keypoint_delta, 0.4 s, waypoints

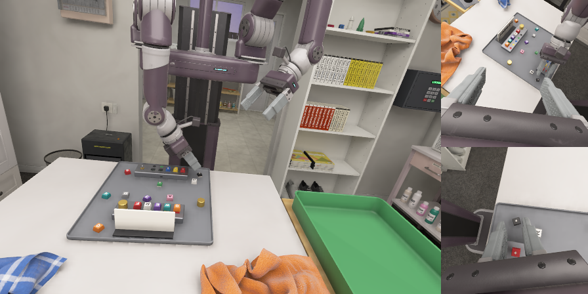R -43 377 715, 56 80 22, 37 0 -93, 28. L 120 147 646, -59 73 -34, -49 1 87, 94. Base. Camera 433, 5 39 92, 99 -13 0

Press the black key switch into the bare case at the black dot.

R523508496490499511499499515 L500500500500500500499500500 B500500500
